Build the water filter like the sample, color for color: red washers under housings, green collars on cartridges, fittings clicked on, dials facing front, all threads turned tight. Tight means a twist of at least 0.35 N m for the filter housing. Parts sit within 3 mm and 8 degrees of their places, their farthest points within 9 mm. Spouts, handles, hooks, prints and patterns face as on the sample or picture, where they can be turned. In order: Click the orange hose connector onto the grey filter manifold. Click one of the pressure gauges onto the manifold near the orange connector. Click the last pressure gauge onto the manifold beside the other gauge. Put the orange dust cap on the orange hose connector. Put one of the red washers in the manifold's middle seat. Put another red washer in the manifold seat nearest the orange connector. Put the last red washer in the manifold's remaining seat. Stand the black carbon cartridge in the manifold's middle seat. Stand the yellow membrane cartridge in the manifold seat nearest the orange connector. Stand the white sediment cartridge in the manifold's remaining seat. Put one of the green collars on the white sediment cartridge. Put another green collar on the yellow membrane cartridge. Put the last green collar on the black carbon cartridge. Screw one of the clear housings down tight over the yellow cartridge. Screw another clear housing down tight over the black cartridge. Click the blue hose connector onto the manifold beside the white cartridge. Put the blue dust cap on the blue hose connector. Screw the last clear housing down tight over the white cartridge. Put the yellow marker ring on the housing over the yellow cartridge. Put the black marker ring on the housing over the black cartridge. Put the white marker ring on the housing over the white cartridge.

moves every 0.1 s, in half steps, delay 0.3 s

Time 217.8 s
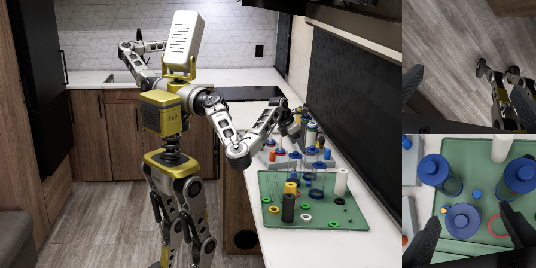C522 R599667617547587514528501404074e526651565 L464642799500600500568500427110e399591769

R493582481e445492496
R498596493500498500500e458464487
R499598498e475456484
R500586500e494456484
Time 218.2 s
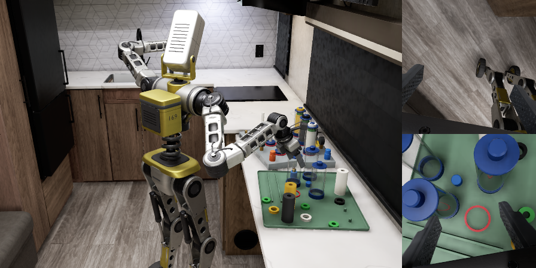C522 R596681607544588518537500407074e510654565 L464642799500600500569500427110e399591769

R499566502e506464487
R499544502e509478492
R500522500e506488495
R500508500
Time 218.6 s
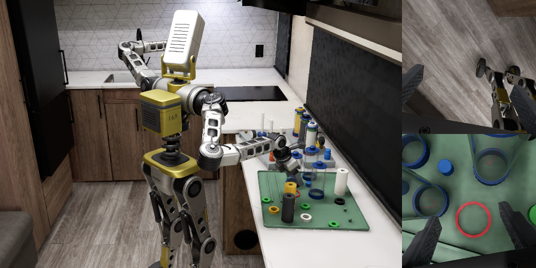C522 R595699607544588518538500407074e508645562 L464642799500600500568500427110e399591769

hold
hold
hold
R500508500
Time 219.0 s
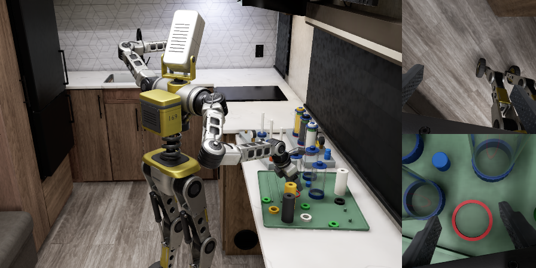C522 R595702607544588518537500407074e509644562 L464642799500600500568500427110e399591769

R500520500e507492498
R500532500500502500500e514480494
R499538502e519480493
R499530502e516488496
R500518500e513488498
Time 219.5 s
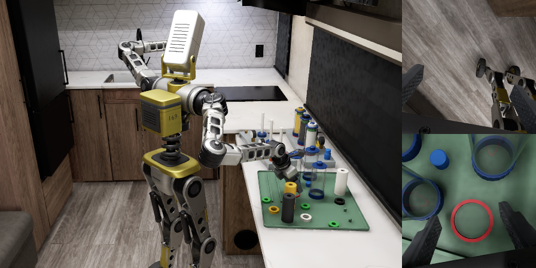C522 R595706607544588518537500407074e510642561 L464642799500600500568500427110e399591769

R500510500e507492498
hold
hold
hold
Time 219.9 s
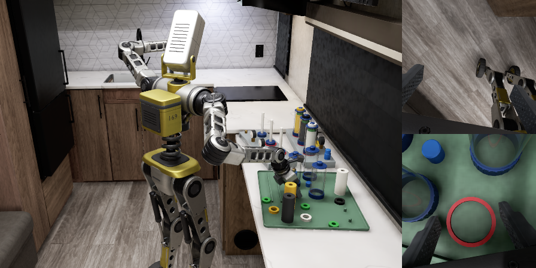C522 R595711607545588518537500407074e513640560 L464642799500600500568500427110e399591769

R500500500500500500480
hold
hold
hold
R500492500e503486497
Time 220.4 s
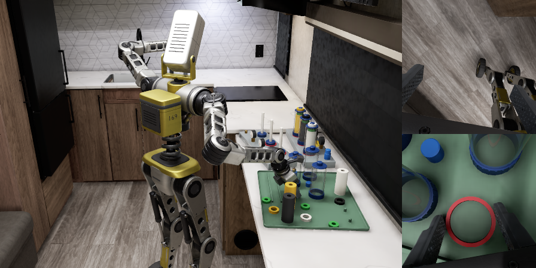C522 R595711607545588518537500407061e513640561 L464642799500600500568500427110e399591769

R500474500e506468493
R500446500500500500490e509444492
R500418500e500430492
R499398502
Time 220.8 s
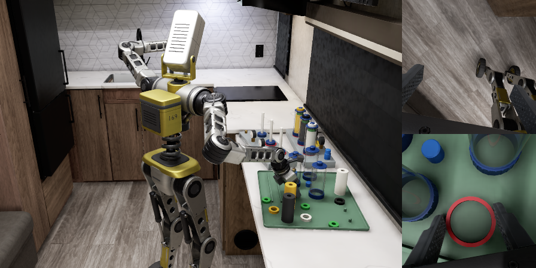C522 R595708607545588518537500407061e514637560 L464642799500600500568500427110e399591769

R499390502
R503388505
R507392512500498500500e498484499 Le498500499
R516408532500494500500
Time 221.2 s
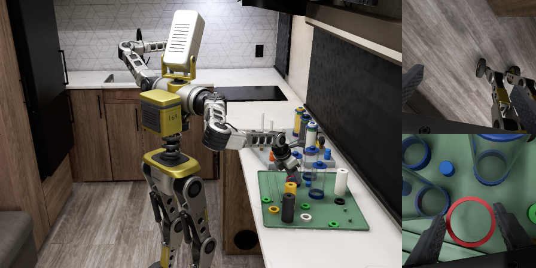C522 R595688607545588518536500407061e512624559 L464642799500600500569500427110e399591769

R528428560500488500500
R536452584500484500500
R537470599500480500500
R535482606500480500500e612508523
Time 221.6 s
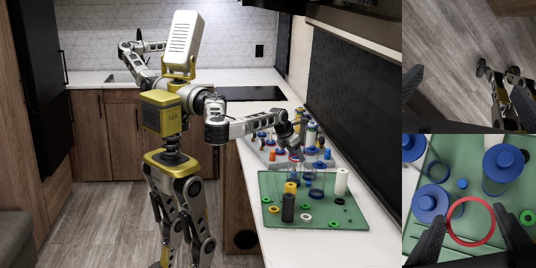C522 R598668614544588520541500409061e518621559 L464642799500600500569500427110e399591769

R530488611500480500500
R525492612501480498500
R517494611502478499500
R513494612502478501500
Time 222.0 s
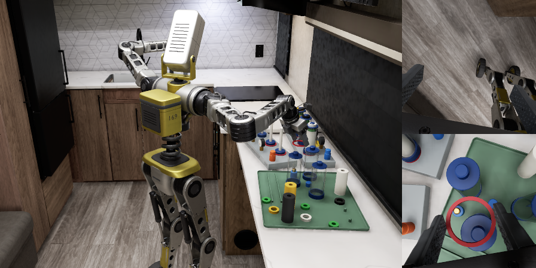C522 R606663636540588525554500416061e542621564 L464642799500600500568500427110e399591769

R506494614500480500500
R501494615500480500500
R497492614500478500500
R491494614501478498500
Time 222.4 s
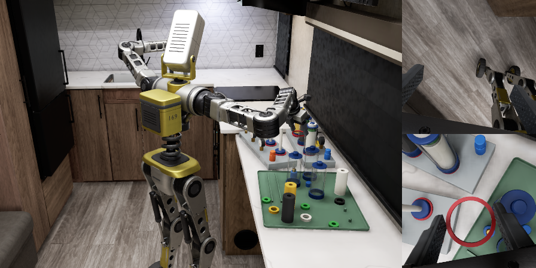C522 R608662661535588532566500425061e562622577 L464642799500600500568500427110e399591769

R485494612501480498500
R479496613500480500500
R475498612500478500500e546500591
R469500610502478501500
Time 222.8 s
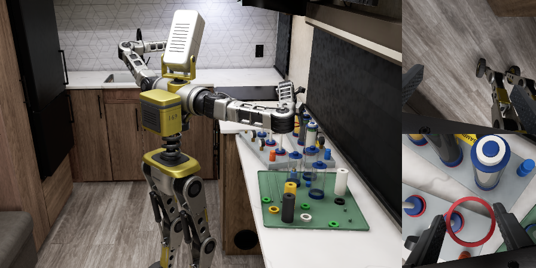C522 R607661685530588537577500436061e578624595 L464642799500600500568500427110e399591769

R464500608502480501500
R458502606500480500500
R456504606501478498500
R451508602501478498500
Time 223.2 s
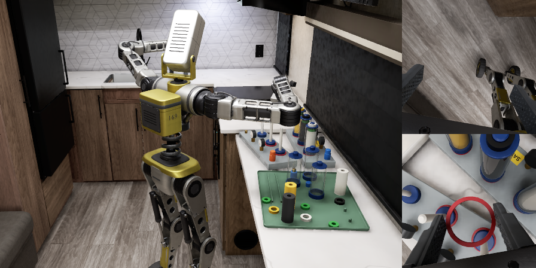C522 R600661709524588541586501449061e586625616 L464642799500600500568500427110e399591769

R446512599502480501500e502498592
R446512590502482501500
R449510579500482500500
R459508561500486500500
